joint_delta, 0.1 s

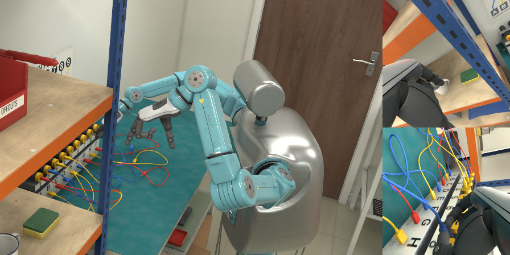R joints 110 64 -112 87 117 -27 -74, 636 -355 911, 54 -15 -83, 35 93 6, 1, tips 18 35 106, 19 58 108, 6 45 62. L joints 130 49 -58 91 85 -115 39, 475 300 1273, 0 0 -100, -100 0 0, 72, tips 15 12 123, 16 -105 124, 6 -44 74. Torso joints 231. Base. Camera 565 1471 1938, -14 -88 -46, -99 9 14

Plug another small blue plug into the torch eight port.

R502482502473503473494499t501510495i501490493m500500500 L500500500500500500500501t500500500i500500500m500500500 B500500500
